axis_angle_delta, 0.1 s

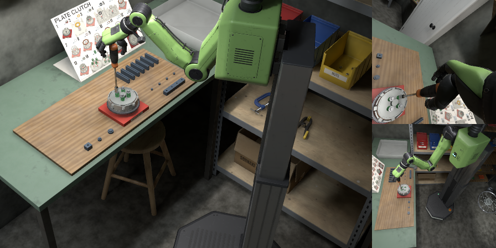R 546 -195 1162, 10 -31 -95, 95 32 0, 53, tips 15 13 124, 23 82 126, 6 81 125, -10 41 66. Base. Camera -8 1325 2317, 12 -72 -69, -98 -20 4

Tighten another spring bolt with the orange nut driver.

position: 0.3 -0.4 0.1; rotation: -0.98 -0.17 -0.01 0.8; gripper: 4.6; thumb: 0.0 0.2 0.0; index: 0.0 -0.1 0.0; middle: 0.0 -0.1 0.0; ring: 0.0 -0.1 0.0
base: 0.0 0.0 0.0
